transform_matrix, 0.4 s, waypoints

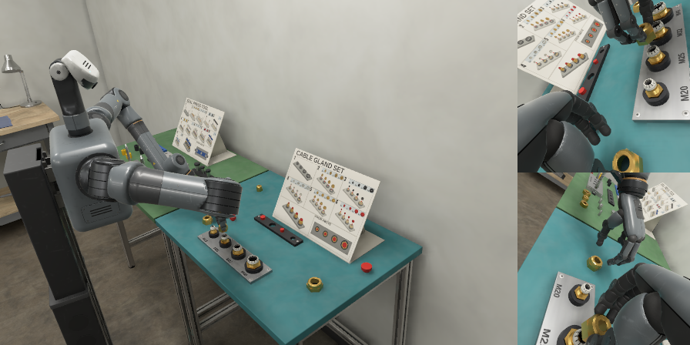R 427 13 106, 1 0 -100, 17 98 0, 23, tips 18 26 123, 25 66 125, 6 67 124, -14 43 56. L 425 214 70, 0 0 -100, -79 62 0, 43, tips 17 -17 124, 26 -77 125, 6 -76 125, -13 -40 66. Base. Camera 68 -1247 959, 34 82 -45, 90 -42 -9
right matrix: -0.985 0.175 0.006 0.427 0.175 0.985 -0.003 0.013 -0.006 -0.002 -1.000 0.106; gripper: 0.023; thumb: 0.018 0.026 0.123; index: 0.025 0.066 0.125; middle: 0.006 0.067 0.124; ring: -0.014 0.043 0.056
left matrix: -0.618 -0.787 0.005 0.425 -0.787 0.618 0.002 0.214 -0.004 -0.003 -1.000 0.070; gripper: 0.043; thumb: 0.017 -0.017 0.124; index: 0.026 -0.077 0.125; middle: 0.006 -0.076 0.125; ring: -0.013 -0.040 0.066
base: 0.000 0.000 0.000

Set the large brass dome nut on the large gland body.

right matrix: -0.985 0.175 0.002 0.426 0.175 0.985 -0.005 0.012 -0.003 -0.005 -1.000 0.081; gripper: 0.009; thumb: 0.019 0.040 0.119; index: 0.024 0.058 0.123; middle: 0.006 0.060 0.122; ring: -0.013 0.043 0.056
left matrix: -0.617 -0.787 0.004 0.424 -0.787 0.617 0.001 0.213 -0.004 -0.002 -1.000 0.034; index: 0.027 -0.077 0.125; middle: 0.006 -0.077 0.125; ring: -0.013 -0.040 0.067
base: 0.000 0.000 0.001
